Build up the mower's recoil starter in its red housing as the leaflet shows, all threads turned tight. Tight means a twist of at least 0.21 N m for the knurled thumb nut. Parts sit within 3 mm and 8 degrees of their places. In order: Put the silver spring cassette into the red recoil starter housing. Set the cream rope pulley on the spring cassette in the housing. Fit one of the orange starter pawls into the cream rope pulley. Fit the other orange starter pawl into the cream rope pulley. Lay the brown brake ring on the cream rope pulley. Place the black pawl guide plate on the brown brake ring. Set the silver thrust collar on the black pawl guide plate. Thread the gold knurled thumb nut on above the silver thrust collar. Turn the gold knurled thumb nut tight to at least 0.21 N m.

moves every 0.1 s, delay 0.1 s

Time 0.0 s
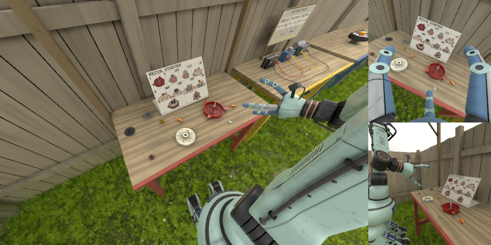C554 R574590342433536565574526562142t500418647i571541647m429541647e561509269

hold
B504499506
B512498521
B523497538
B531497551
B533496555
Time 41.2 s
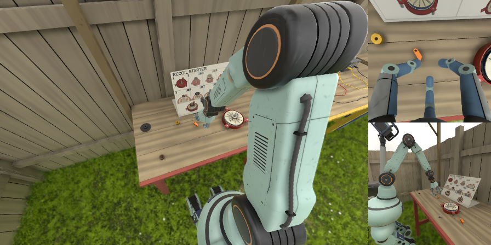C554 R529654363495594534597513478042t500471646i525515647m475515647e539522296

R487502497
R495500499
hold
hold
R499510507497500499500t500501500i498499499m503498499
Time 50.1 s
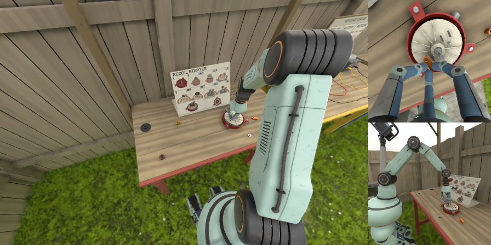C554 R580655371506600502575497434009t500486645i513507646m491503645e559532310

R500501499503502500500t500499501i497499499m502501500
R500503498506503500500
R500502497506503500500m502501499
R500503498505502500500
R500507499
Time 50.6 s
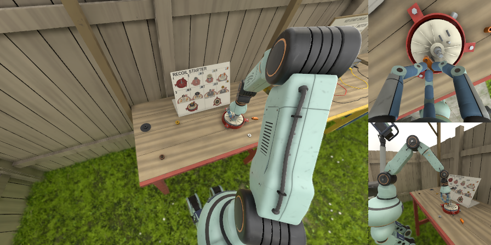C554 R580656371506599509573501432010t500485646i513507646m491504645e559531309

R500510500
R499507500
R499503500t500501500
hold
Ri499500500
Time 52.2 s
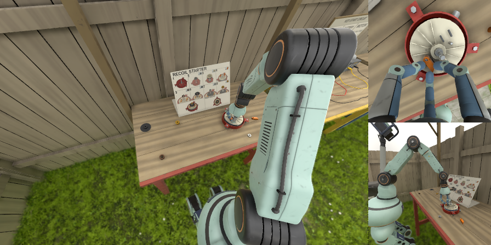C554 R580659371507599510573502431021t500480647i516510646m486508645e559532310

Rm499501500
hold
R500499500
R500497500
R501486500498500501500
R501473500496500503500
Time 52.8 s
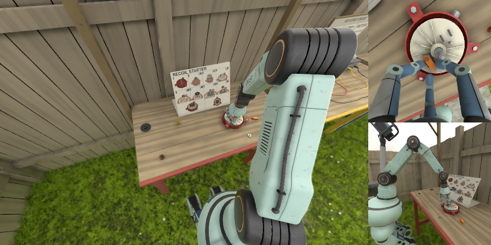C554 R580658371507599510573502431028t500478647i519511647m480511647e559531309

R506463501497496503500
R513461501500490500500
R523477501507482494500
R532499501514475488500
R538511501514471484500
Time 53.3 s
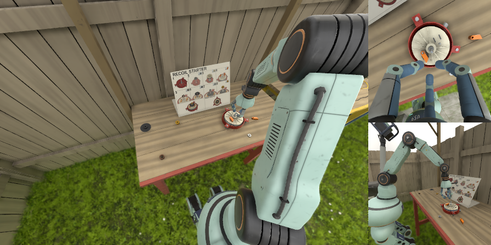C554 R586643371506599512582502443028t500478647i519511647m480511647e560525302

R541514501511469481500
R542517501506469480500
R544518502501468479500
R545518502496469480500
R543516502493470481500
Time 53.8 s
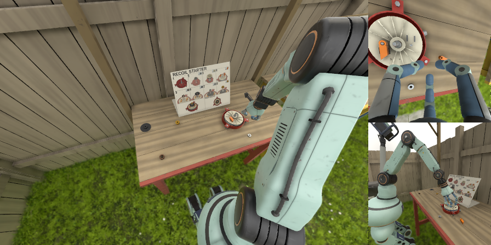C554 R608650373522591536597478497028t500478647i519511647m480511647e567527302

R536513502493475485500
R527510501494481489500
R516506500496490494500
hold
hold
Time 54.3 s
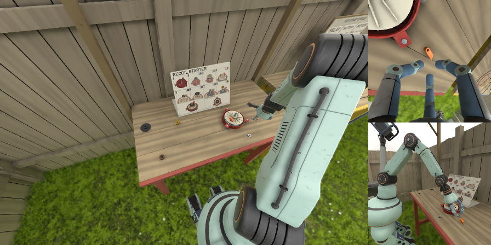C554 R625656374528589536583459537028t500478647i519511647m480511647e575533307

hold
R502505505494500505500t500497500i502502500m498501500
R505511510487499510500
R507514512484500513500i502501500
R507514513482500514500
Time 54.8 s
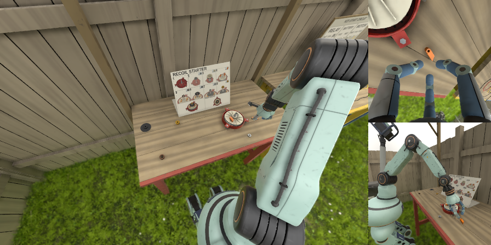C554 R626659376522594528585468541032t500476647i521512647m479512647e578537310

R506516512483500514500
R505519510485500513500
R503518505491500508500
R501514501
R500507500
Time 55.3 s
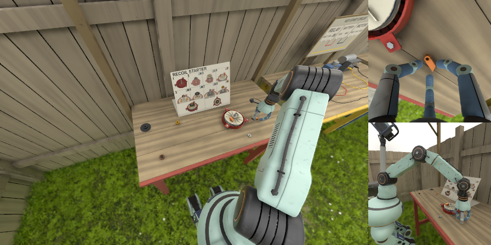C554 R628668380500600500589500545033t500475647i521512647m479512647e587557320

hold
hold
hold
Rt500505500i495497500m504497500
hold
Rt500505500i495497500m505497500
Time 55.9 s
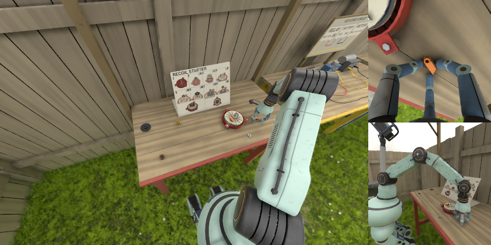C554 R628670380500600500589500545032t500476647i521512647m479512647e588558321

Rt500505500i495497500m505498500
Rt500505500i495497500m505498500
Rt500505500i499499500m501500500
Rt500502499i495497497m504498498
Rt500503497i492496495m507496496
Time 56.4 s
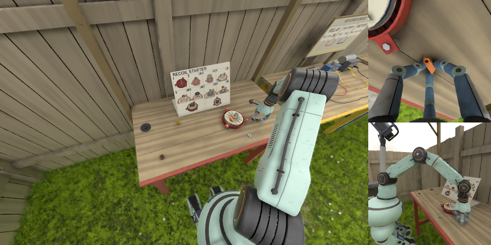C554 R628670380500600501589500545020t500483647i516509648m484509647e588558321

R500494500499499500500m506497497
R500483500t500504498i492495497m506498498
R496472501500494500500m505501499
R490463502500484500500
R484464503501474499500m504502499
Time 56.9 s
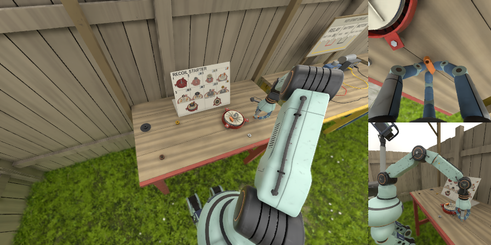C554 R628663380500600500587500549016t500484646i515509647m487506646e586554319

R479474503503467497500
R477484503505464494500
R477489503506464492500i492493496m504502499
R478491503506464493500
R478492504504464494500
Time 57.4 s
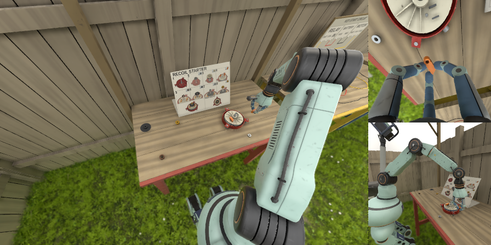C554 R617650382506599508544490589016t500485646i515509648m487506646e577541314

R477492505499463496500i492495496m504498498
R478492505494463500500
R479492505491463503500
R479492505490463505500
R478493505491463505500
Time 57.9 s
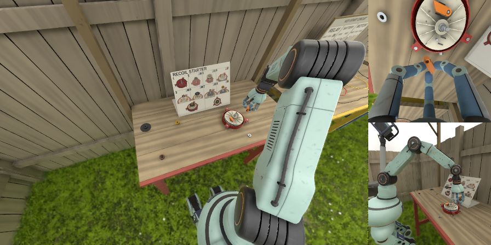C554 R605645384502600508477493597015t500484646i515509647m487505645e572538313

R478494505495463504500t500504499m505500499
R481503504498468503500
R487520502500479502500
R493530501500489501500
R498527501500496500500
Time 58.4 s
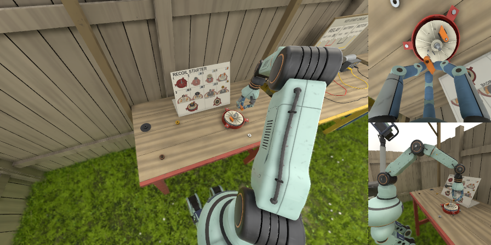C554 R595647386494600498426497568015t500485646i515509647m487505646e570543318

R500519500
R500509500
R500504500m506501498
hold
hold
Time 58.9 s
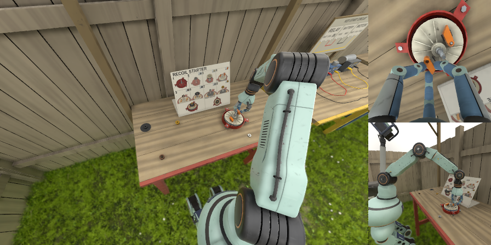C554 R594656387494600497424497565015t500485646i515509647m487506646e570547320

hold
R499501500501498501500
R499502500501496501500
R499501500501496501500
R499502500
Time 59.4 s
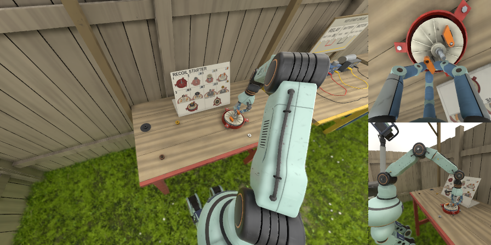C554 R594656387493600498422496563015t500485646i516509647m488506646e570547320

R500505500500499500500
R500509500
R500511501i493494497
R500510500
R500506500i491495496m504499498
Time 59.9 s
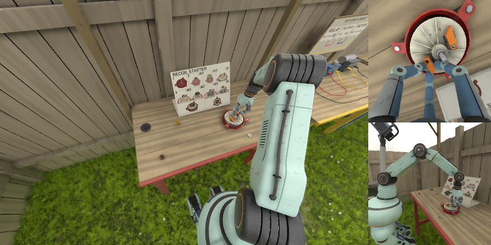C554 R594660387493600498421495561015t500485646i516509648m488506646e571548322

hold
R501500499500502500500
R501500499500504500500
R501500499
hold
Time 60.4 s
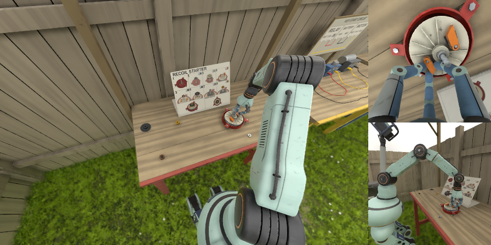C554 R594661386492600498423495563015t500485646i516510648m487506646e571549322

hold
hold
Rt500501499i496497498m502500499
Rt500499500i499500500m501500500
Rt500498500i502501500m498501500
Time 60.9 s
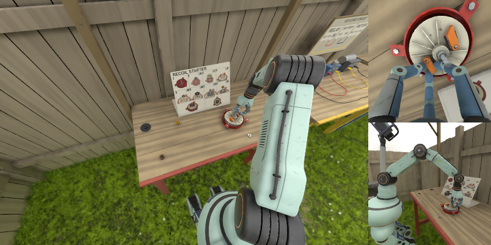C554 R594661386492600499423495564015t500485646i516510648m487506646e571549322

Rt500496500i504502500m496502500
Rt500495500i504502499m496503500
Rt500497500
hold
Ri502501501
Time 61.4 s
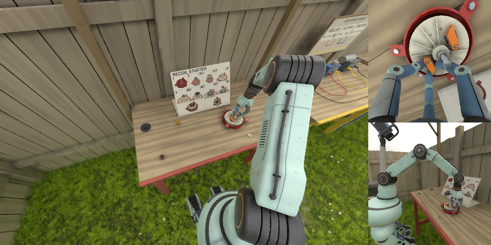C554 R594661386493600499423495564025t500480646i519512647m483508646e571549322

Ri502501501
R500499500i502501501
R500492500
R500478500501500498500
R500467500501500496500t500499500i500499499m499501500
R499460500501500496500i499498499m499502500
R499463500500500496500i498498499
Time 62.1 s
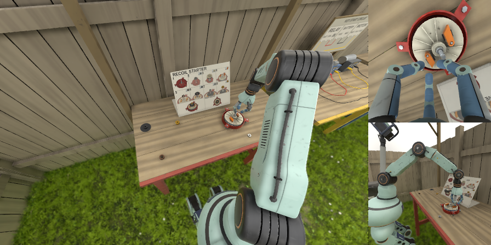C554 R594653386495600500423497564027t500479646i521513648m482509646e569544319

R499471500500500497500m499501501
R500483500500500498500
R500493500
hold
hold
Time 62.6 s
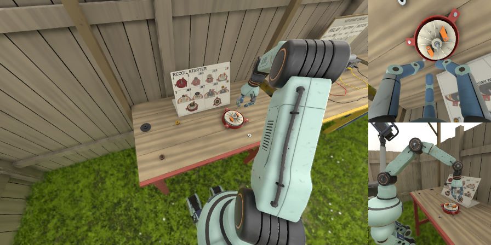C554 R594640386500600500423500564028t500479646i520511647m481511647e567538314

Rt500499501
Rt500496502i502501501m497502501
Rt500482505i514508504m485509504
Rt500462505i533519505m467520505
Rt500453500i542524500m456526500
Rt500462496i537522495m463521495
